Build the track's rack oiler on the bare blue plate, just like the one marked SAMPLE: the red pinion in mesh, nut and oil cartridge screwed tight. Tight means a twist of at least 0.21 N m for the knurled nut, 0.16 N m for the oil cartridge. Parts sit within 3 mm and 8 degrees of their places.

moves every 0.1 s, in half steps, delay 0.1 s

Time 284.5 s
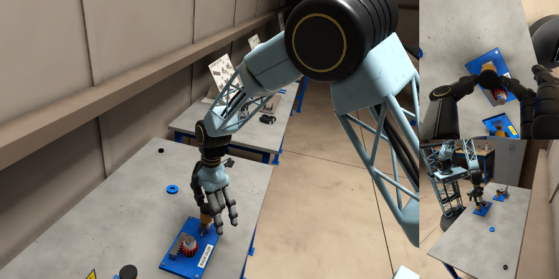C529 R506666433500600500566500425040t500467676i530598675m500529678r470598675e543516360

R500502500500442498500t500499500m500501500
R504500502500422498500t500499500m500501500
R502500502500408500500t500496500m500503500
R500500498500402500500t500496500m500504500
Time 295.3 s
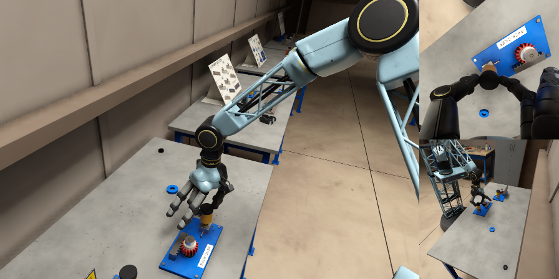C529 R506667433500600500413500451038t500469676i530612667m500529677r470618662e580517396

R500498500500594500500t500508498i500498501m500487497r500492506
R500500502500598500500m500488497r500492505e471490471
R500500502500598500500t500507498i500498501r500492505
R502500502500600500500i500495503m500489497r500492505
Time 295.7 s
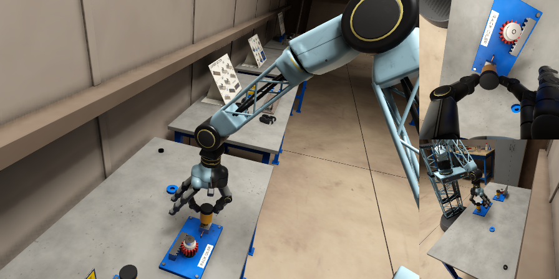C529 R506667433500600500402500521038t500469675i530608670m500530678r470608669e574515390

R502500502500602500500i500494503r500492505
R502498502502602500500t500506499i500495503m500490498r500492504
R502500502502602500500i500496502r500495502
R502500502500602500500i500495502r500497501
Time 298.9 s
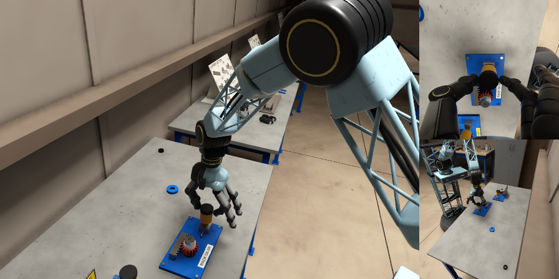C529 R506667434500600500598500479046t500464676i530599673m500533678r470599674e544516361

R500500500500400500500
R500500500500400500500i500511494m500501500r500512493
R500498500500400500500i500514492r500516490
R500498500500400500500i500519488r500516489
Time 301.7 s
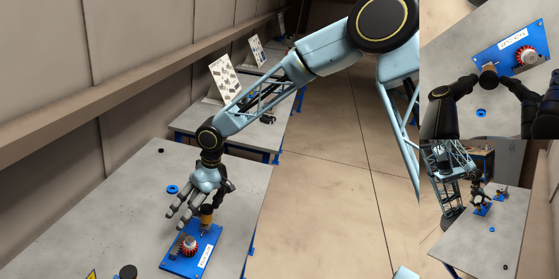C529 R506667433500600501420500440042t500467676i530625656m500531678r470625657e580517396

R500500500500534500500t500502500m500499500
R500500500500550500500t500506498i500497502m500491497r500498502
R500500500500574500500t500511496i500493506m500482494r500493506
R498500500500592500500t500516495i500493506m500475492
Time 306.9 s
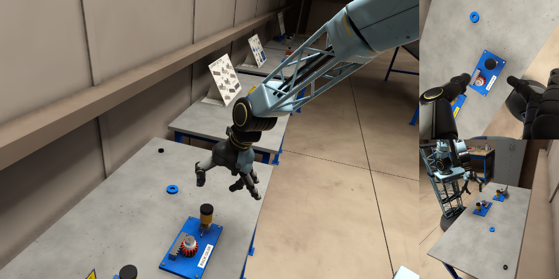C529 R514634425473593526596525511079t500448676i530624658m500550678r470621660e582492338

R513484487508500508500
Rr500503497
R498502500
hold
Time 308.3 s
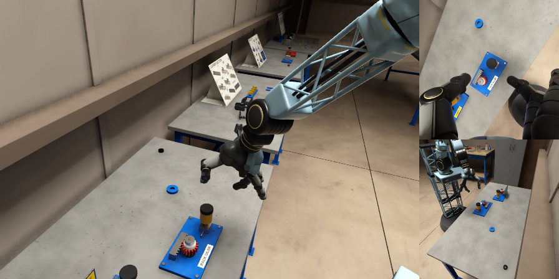C529 R515632424470591529595528511079t500448676i530624657m500550678r470625657e587490336

done
